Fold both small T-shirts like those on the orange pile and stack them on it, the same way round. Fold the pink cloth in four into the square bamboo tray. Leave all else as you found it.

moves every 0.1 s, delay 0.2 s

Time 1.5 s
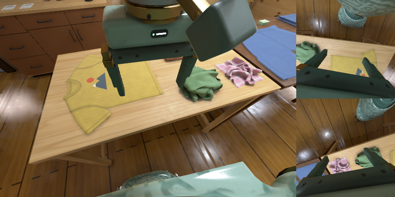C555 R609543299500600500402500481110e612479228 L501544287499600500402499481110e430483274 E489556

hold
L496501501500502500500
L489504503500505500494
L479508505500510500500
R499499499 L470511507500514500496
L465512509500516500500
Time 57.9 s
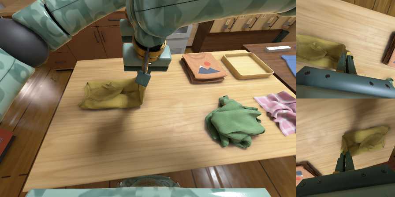C555 R493566317487596523401490487005e574506300 L489566349497599514599501512005e432530306 E500555

R468492496500500504500 L468492496
R468495497499500504500 L468495497
R468497497499500504500 L468497497
R468499496500500504500e475507502 L468499497499500501500
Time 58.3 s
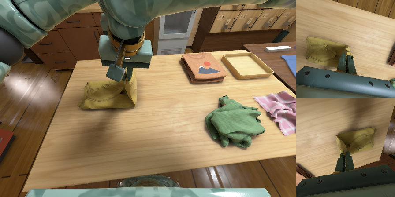C555 R480562315482596522402484488005e564505300 L476563348496599514599502512005e421528304 E500555

R468502496500500504500 L468502496
R469504496500500504500 L469505496500500501500
R470507497500500504500 L469507497
R470508497500500504500 L470508497500500501500
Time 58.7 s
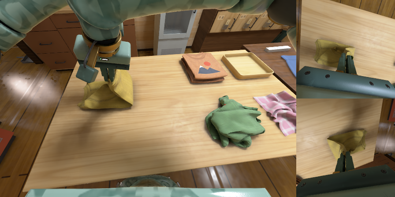C555 R467563314477595521403479488004e554507301 L463563346495599513599503512005e410528300 E500555

R471511496500500504500 L471511497
R472513496500500503500 L472513497
R473515497500500503500 L473515497
R474517497499500503500 L475517497500500501500
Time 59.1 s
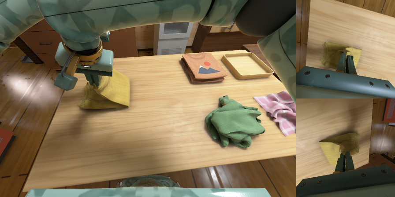C555 R455567313472594521404474488004e544511301 L451567345495599514599504512005e400532296 E500555

R476519497499500503500 L476519497
R478520497500500503500 L478520497
R480522497500500503500 L479522498
R482523498500500503500 L481523498500499501500
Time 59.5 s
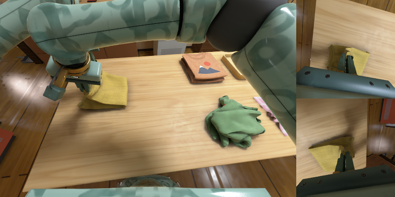C555 R444574312469593520405471488004e535517300 L440575344494599513599504512005e392538291 E500555

R484525498 L483525498
R485526498500500502500 L485526498
R487526498500500502500 L487527498
R489526499500500502500 L490527498
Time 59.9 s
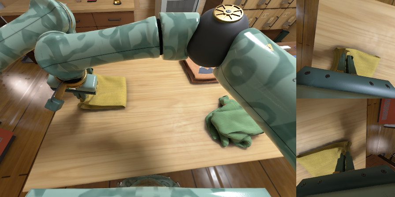C555 R437585311467592520406468488004e528524299 L433585343493599513599505513005e387544286 E500555

R492523498 L493523499
R495518499 L495518499
R498510499 L497509500
L499503499
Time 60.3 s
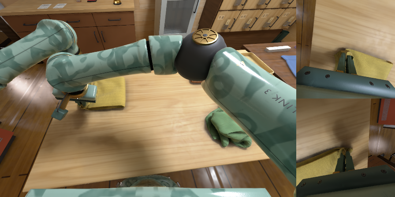C555 R433595311465591520407466488004e524532298 L429595343493599513599505513005e385551282 E500555

hold
R500499499500500501500
hold
hold
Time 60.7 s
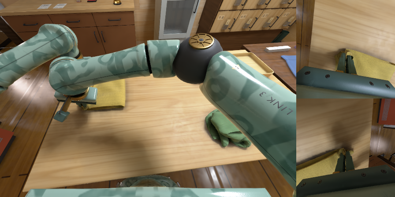C555 R432597311465591520407466488004e523534298 L428597343493599513599505513005e385552282 E500555

R498499499500500503509 L498499500500500500509
R495498499499500505521 L495498499500500500521
R493498499499500507500 L492498499
R492497498499500507500 L492497498
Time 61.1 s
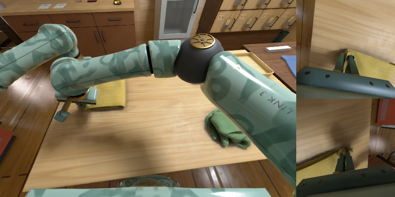C555 R432597311462590520408463488004e524534298 L427597343493599513599505513025e385552282 E500555

R493495499500500507500 L493496498
R494493499500500506500 L495493499
R495490499499500505500 L495490499
R496486499499500504500 L495486499
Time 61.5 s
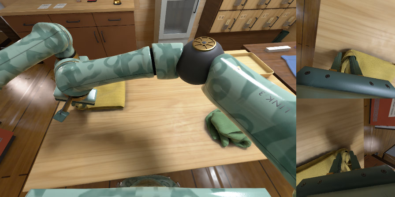C555 R429595311453586519412455489025e526536299 L424596342493599513599505513026e383552280 E500555

R497481499500500503500 L497481499
R499477499500500501503 L500477499500500500503
R505473500500500498500 L505473500
R513473501500500496500 L512473501
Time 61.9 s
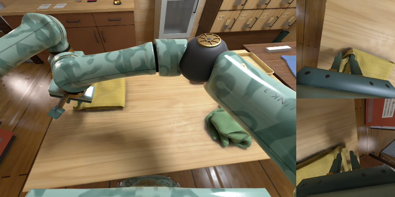C555 R427589310449584518414450489026e527535299 L423590342493599513599505513026e382549280 E500555

R522483503500500492500 L523482503498501500500
R529495505500500489505 L531494504497501499505
R532502507500500486500 L534501505496501498500
R533503507500500486503 L535501505496501498503
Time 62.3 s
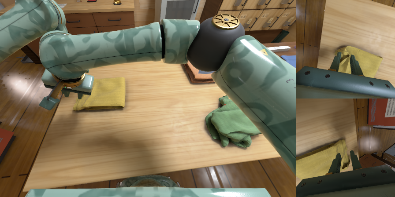C555 R433581311456588518410457489033e530528300 L429581343493599512599505512034e385543284 E500555

R533503506500500486500 L536501505497501498500
R534503506499501486503 L536501505497501498503
R534502506499501486500 L535501505496501498500
R533502507500501486500 L534501505496501498500
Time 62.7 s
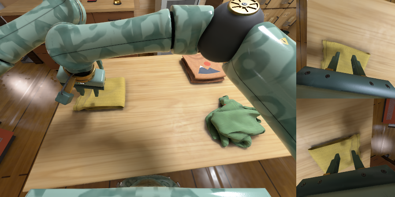C555 R447582314474595518404475489039e533523301 L444582346496600507599503511040e394542292 E500555

R533502507500500486500 L535501505497501498500
R531502505499500487500 L533501504497501498500
R520500503499500491500 L521500502
R508500501500500496503 L508500500500500499503
